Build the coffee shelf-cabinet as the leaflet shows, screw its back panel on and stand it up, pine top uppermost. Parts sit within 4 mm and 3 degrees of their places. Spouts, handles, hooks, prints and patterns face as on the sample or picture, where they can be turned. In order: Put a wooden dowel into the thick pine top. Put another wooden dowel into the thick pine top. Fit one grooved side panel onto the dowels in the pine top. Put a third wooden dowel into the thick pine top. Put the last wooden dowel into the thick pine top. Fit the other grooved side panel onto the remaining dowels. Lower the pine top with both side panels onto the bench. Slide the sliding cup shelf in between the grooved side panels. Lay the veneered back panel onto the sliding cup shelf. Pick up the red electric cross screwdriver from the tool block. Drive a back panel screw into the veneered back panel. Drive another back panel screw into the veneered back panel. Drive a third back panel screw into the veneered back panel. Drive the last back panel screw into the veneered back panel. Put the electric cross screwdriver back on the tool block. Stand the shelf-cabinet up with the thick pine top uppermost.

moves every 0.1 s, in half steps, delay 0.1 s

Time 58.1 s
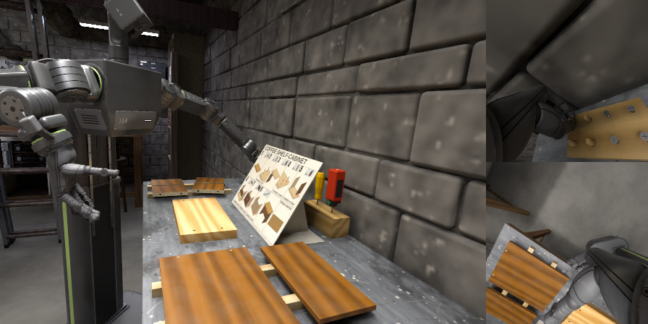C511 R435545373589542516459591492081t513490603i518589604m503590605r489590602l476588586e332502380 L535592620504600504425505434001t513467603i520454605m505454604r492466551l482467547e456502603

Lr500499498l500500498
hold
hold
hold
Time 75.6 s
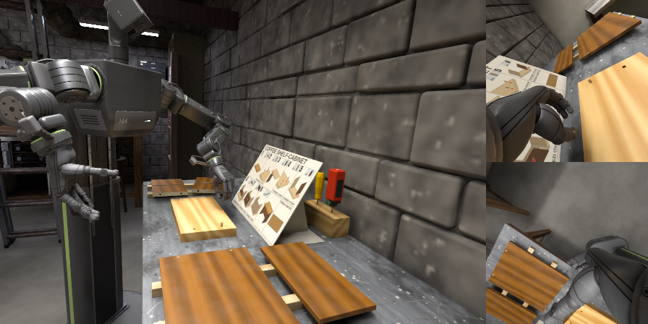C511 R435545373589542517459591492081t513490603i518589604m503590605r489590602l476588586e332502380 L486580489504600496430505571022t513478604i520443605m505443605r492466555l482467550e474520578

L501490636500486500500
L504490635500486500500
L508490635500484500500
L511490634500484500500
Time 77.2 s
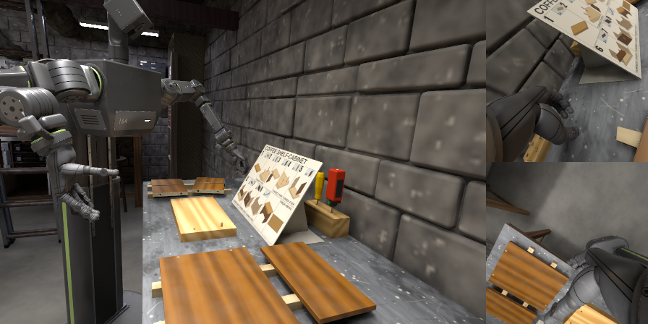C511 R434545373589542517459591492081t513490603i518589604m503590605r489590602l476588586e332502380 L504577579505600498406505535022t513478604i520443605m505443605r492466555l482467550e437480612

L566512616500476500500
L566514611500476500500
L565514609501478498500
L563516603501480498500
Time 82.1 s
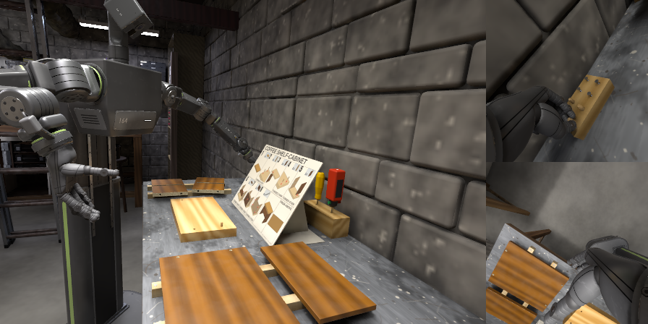C511 R435545373589542516459591492081t513490603i518589604m503590605r489590602l476588586e332502380 L527592618505600500400505508001t513468604i520454604m506454605r492466552l482467547e446503608

Lr500499498l500499499
Lt499496499i500500501
hold
Lt499497499
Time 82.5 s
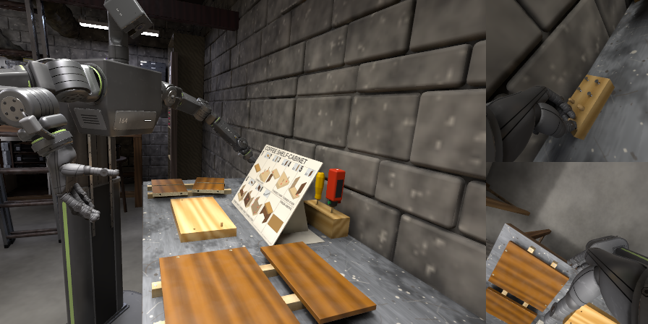C511 R435545373589542516459591492081t513490603i518589604m503590605r489590602l476588586e332502380 L527592618505600500400505508001t513468604i520454605m506454605r492465550l482466545e446503608

Li500501499m499502499
Li500500499r500500501l501500501
Lt499499499m500501499
Lr500500502l500501501
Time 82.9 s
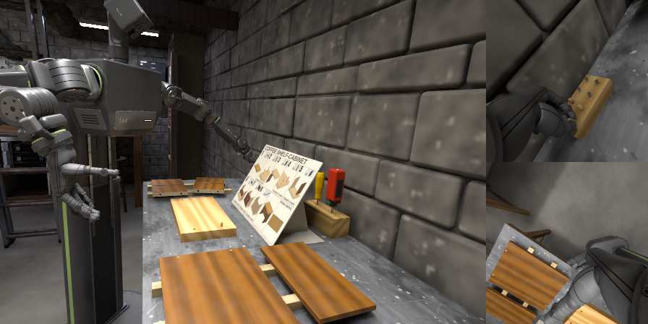C511 R435545373589542516459591492081t513490603i518589604m503590605r489590602l476588586e332502380 L527592618505600500400505508001t513468604i520454605m505454605r492465550l482466545e446503608

L497488501t500497499m500502499r500500501
L497476501t500496499i500501500
L499466502m500503499r500500499l500500499
L498464495498502499500t500496499
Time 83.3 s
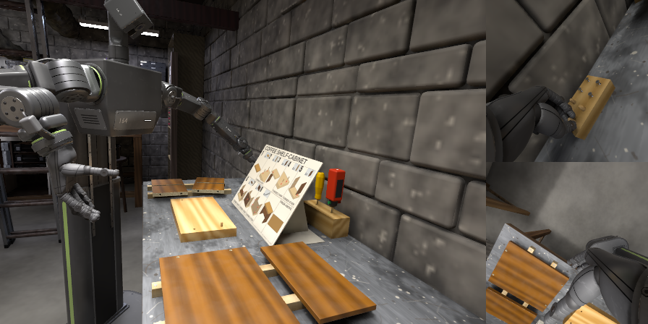C511 R435545373589542516459591492081t513490603i518589604m503590605r489590602l476588586e332502380 L527590618505600500400505508001t513468604i520453605m505454605r492465552l482467547e446501608

L494466481498506499500i499502500r500500498
L487470473498510499500i499501500
L476472465500514500500t499497499
L460472443500522500500
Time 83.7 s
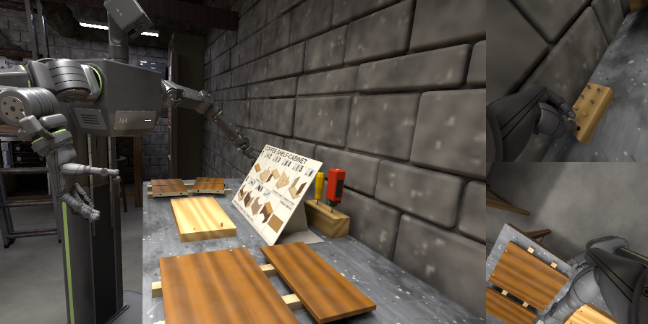C511 R435545373589542516459591492081t513490603i518589604m503590605r489590602l476588586e332502380 L526585616505600499401505511001t513467604i520454605m506454605r492465550l482467545e449491608

L443476416500530500500r500500501
L433478395500538500500
L431480385500542500500t499496499
L436480381500542500500m499503498r500500499
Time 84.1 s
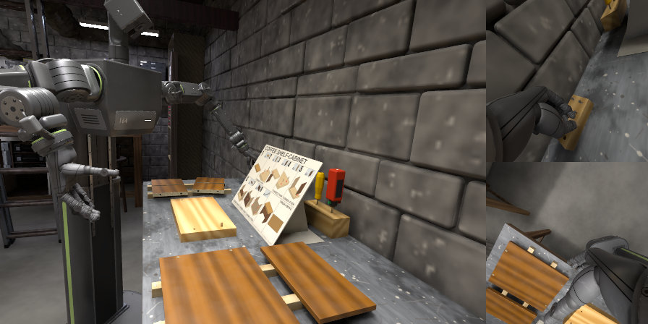C511 R435545373589542516459591492081t513490603i518589604m503590605r489590602l476588586e332502380 L519581603505600499404505526001t513468604i519454605m506454605r492465550l482467545e447482609

L440482378499542502500
L444484374497540501500m500503499
L447486373497538501500
L449488369497536501500
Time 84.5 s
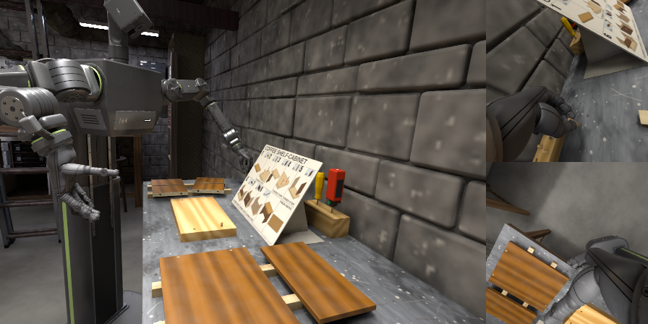C511 R435545373589542516459591492081t513490603i518589604m503590605r489590602l476588586e332502380 L509578583505600498413505549001t513467604i519454605m505454605r492465550l482467545e443477610

L451492370499534502500
L452494371500532500500t500497499
L455496370498530499500t499498499m499502499r500500501
L457498371498528499500l501500501
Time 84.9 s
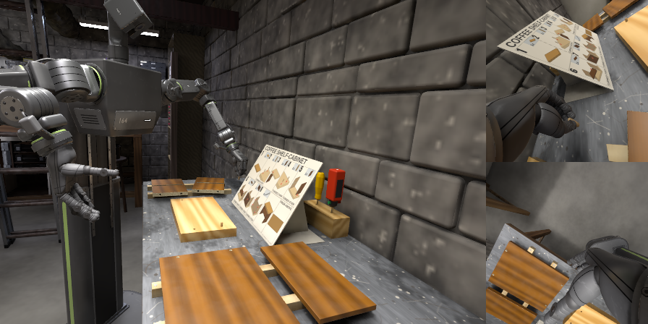C511 R435545373589542516459591492081t513490603i518589604m503590605r489590602l476588586e332502380 L500576561504600497424504565001t513468604i519454605m506454605r492465550l482467545e444479610

L457500371497526501500
L459502372499524502500t500497499m500502499r500500501
L459502372498522499500
L460504373498522499500t500496499
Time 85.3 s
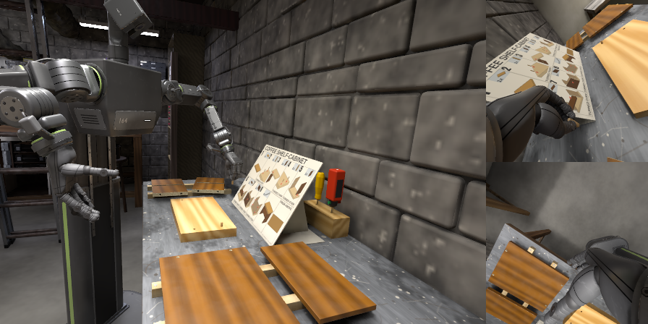C511 R435545373589542516459591492081t513490603i518589604m503590605r489590602l476588586e332502380 L493576538503600496436505576001t513468604i519454605m505454605r492465551l482467546e448488609

L460504373498520499500r500500499
L461506371500520500500m500503499l500500499e523630456
L461508371500518500500
L461508371500518500500
